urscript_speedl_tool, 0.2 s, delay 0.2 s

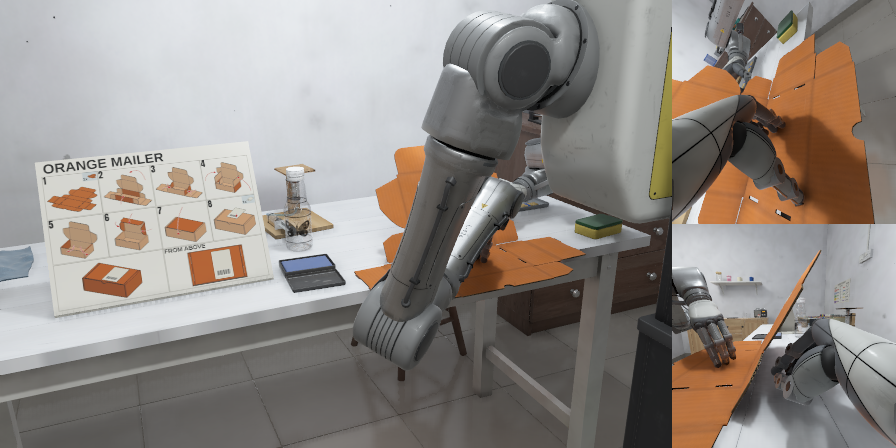R 353 483 1377, -38 63 -68, -88 -47 5, 0, tips 18 47 130, 27 57 136, 6 50 133, -11 55 132. L 262 496 1163, -16 98 14, -58 2 -82, 96, tips 10 3 135, 24 -108 136, 6 -110 136, -11 -110 131. Base. Camera 1263, -1 32 95, 100 3 0

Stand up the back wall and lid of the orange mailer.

speedl(in_tool([0.003, 0.004, 0.000, 0.00, -0.01, 0.02]), a=5) # right
rq_move(241) # right
set_thumb([-0.005, -0.036, 0.009]) # right
set_index([0.001, 0.008, 0.001]) # right
set_middle([0.000, 0.007, 0.001]) # right
set_ring([0.000, 0.000, 0.000]) # right
speedl(in_tool([-0.001, 0.001, 0.001, 0.00, 0.00, 0.00]), a=5) # left
rq_move(63) # left
set_thumb([0.000, -0.015, 0.000]) # left
set_index([-0.001, 0.007, 0.000]) # left
set_middle([0.000, 0.010, 0.000]) # left
set_ring([0.000, 0.000, 0.000]) # left
set_base([0.000, 0.000, 0.00])
